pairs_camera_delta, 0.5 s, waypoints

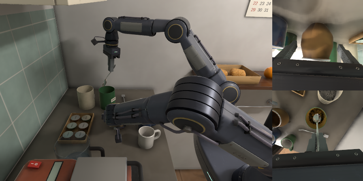R -136 -116 903, -9 89 45, -52 -43 74, 7. L -81 128 795, -5 20 98, -100 -2 -4, 110. Camera 563, 3 -88 -48

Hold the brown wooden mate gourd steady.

R: position x=+0 y=+0 z=+0 grip=-7 | L: position x=+0 y=+8 z=+19 rotation rx=-0.1 ry=+0.0 rz=-0.1
